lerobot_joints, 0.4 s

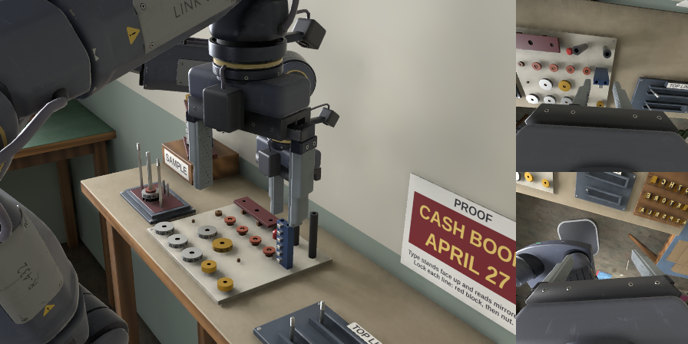R joints -5 -24 1 103 -20 102 3, 232 -307 300, 0 0 -100, 0 -100 0, 110. L joints -37 66 3 45 -19 82 25, 531 -142 100, 0 0 -100, -31 -95 0, 41. Torso joints 489. Camera -198 -657 567, 72 56 -41, 62 -79 0
{"right_j1.pos": -5.2, "right_j2.pos": -23.6, "right_j3.pos": 1.4, "right_j4.pos": 103.3, "right_j5.pos": -19.8, "right_j6.pos": 102.0, "right_j7.pos": 2.7, "right_grip.pos": 100, "left_j1.pos": -37.3, "left_j2.pos": 66.0, "left_j3.pos": 3.3, "left_j4.pos": 45.1, "left_j5.pos": -18.6, "left_j6.pos": 82.3, "left_j7.pos": 25.5, "left_grip.pos": 37, "t1.pos": 488.9}

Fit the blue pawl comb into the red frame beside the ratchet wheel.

{"right_j1.pos": -5.2, "right_j2.pos": -23.6, "right_j3.pos": 1.4, "right_j4.pos": 103.2, "right_j5.pos": -19.8, "right_j6.pos": 102.0, "right_j7.pos": 2.7, "right_grip.pos": 100, "left_j1.pos": -37.2, "left_j2.pos": 65.7, "left_j3.pos": 3.2, "left_j4.pos": 45.7, "left_j5.pos": -18.6, "left_j6.pos": 81.8, "left_j7.pos": 25.4, "left_grip.pos": 38, "t1.pos": 488.9}
